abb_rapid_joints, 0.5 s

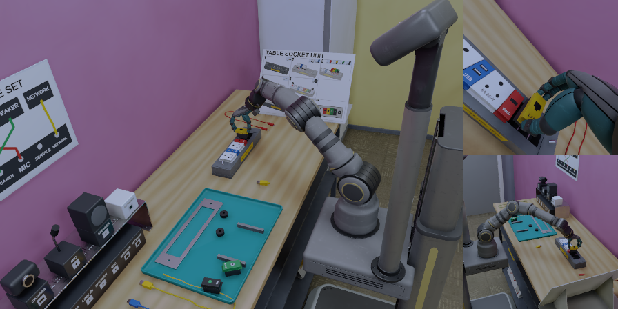R joints 9 42 -42 70 62 57 -64, 566 -265 93, 0 0 -100, 100 2 0, 44, tips 13 11 104, 18 67 105, 4 68 105. Torso joints 444. Base. Camera -57 965 900, 40 -73 -56, -90 -43 -10
MoveAbsJ [9.1,42.5,-42.3,70.4,61.6,56.6,-64.5], vmax, fine, tool0;
g_MoveTo 44.0;
Set_thumb [13.2,10.7,104.5];
Set_index [17.9,67.0,105.4];
Set_middle [3.6,67.6,105.1];
Set_torso [444.2];
Set_base [0.0,0.0,0.0];

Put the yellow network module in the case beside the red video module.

MoveAbsJ [9.9,43.8,-40.1,73.0,63.5,53.7,-68.4], vmax, fine, tool0;
g_MoveTo 29.4;
Set_thumb [14.2,30.5,101.5];
Set_index [17.1,56.5,103.5];
Set_middle [3.9,59.6,103.3];
Set_base [0.0,0.1,0.0];
